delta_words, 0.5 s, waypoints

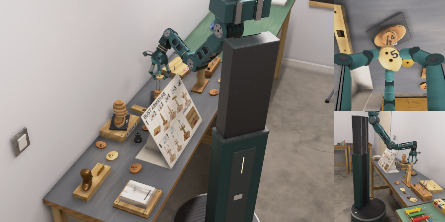R -36 1253 2075, -1 100 0, 82 1 57, 41, tips 0 -29 151, 25 15 151, -25 14 151. Base. Camera 1409, 0 58 81, 100 0 0

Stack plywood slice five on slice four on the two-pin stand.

R down 27 tipaway 0 close 15t500507498i489495496m511498496 B500500500
